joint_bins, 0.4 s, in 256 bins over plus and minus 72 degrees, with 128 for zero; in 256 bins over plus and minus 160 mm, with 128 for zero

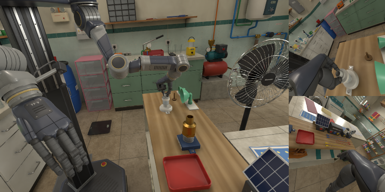R joints 68 45 -84 116 28 -82 35, 465 -219 243, 0 0 -100, 100 0 0, 96, tips 15 -12 123, 21 106 124, 4 106 125, -13 107 122, -28 104 102. L joints -8 47 63 57 -72 -106 123, 401 411 106, -1 0 -100, 97 -23 -1, 8, tips 14 -29 124, 17 -58 125, 7 -45 62, -10 -43 56, -22 -41 51. Torso joints 738. Base. Camera 773 -319 501, -53 73 -44, 83 56 -7

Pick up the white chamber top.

128 128 128 128 128 128 128 255 128 128 128 128 128 128 128 128 128 128 128 128 128 128 128 101 99 122 164 145 153 63 0 128 128 128 128 128 128 128 128 128 128 128 128 128 128 128 128 128 128 128
